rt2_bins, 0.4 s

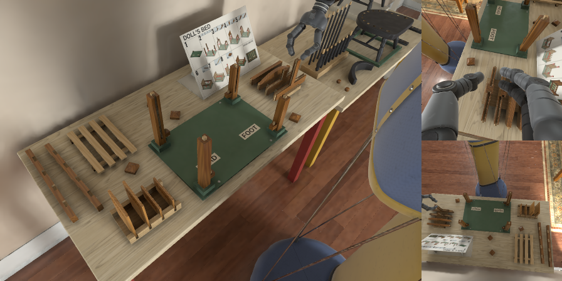R 423 -628 982, 13 61 -78, 97 -23 -1, 31, tips 0 -28 177, 15 26 178, -15 26 178. Base. Camera 317 528 1694, 26 -59 -77, -91 -42 2

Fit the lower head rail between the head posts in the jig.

0 121 116 121 140 126 101 203 128 128 128 128 128 128 128 128 128 128 128 128
